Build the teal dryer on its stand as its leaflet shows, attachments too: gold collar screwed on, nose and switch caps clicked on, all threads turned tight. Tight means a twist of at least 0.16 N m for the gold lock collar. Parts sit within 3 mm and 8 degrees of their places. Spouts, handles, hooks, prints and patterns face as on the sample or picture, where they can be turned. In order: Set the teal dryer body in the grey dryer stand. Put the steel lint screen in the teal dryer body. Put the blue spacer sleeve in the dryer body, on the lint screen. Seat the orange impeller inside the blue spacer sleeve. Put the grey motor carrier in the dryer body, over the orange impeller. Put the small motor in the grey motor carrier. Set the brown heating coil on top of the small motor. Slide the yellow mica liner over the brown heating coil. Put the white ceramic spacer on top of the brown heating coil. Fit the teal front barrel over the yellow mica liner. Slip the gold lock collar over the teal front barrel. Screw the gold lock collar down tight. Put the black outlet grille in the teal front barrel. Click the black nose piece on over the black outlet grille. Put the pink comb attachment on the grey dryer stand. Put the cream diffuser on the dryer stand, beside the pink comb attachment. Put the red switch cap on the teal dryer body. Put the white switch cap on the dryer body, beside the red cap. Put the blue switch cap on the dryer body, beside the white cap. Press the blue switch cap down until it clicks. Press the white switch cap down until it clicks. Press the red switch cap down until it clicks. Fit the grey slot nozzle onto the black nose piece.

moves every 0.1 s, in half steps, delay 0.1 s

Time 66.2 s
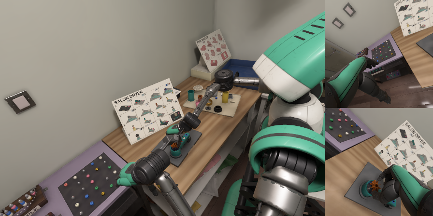C536 R488671403499600500420499560020t516523624i515572625m507544568r490541560l478540555e564615454 L461628325500600500586500448096t515512623i521394624m504394625r487393622l472396602e524638270

hold
hold
R500502500
R499504502498496499500
R499508502t499504500
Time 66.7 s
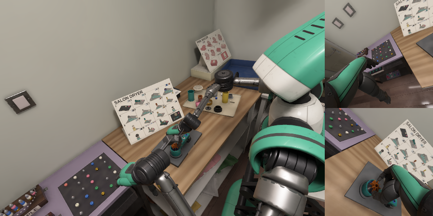C536 R488672403500600500420500560020t516523624i515572625m507544568r490541560l478540555e564615454 L461628325500600500586500448096t515512623i521394624m504394625r487393622l472396602e524638270

R499508502501498498500
R500508500501498498500
R500508500
R500508500
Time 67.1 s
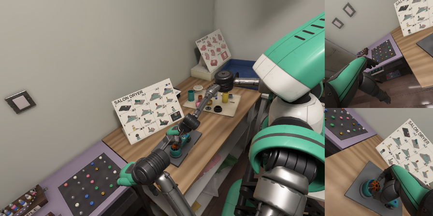C536 R488673404501600500419501558020t515523624i515572625m507544568r490541560l478540555e564616454 L461628325500600500586500448096t515512623i521394624m504394625r487393622l472396602e524638270

R500508500
R500506500
Rt500497500i500502501m500499505r500500503l500500502
hold
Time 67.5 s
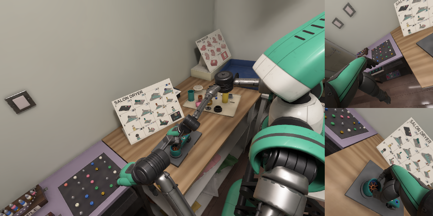C536 R488675404501600500419501558015t515526624i515569624m507544568r490541561l478540555e564617454 L461628325500600500586500448096t515512623i521394624m504394625r487393622l472396602e524638270

Rm500500505
Rr500500502l500500502
Rt500498500i500501500r500500502
R500500500t500494500i500506500
R500502500r500500502
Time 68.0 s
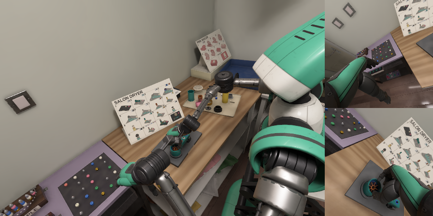C536 R488675404501600500419501558021t515522624i515572625m507544574r490541565l478540558e564617454 L461628325500600500586500448096t515512623i521394624m504394625r487393622l472396602e524638270

Rl501499501
hold
R500496500
R500492500
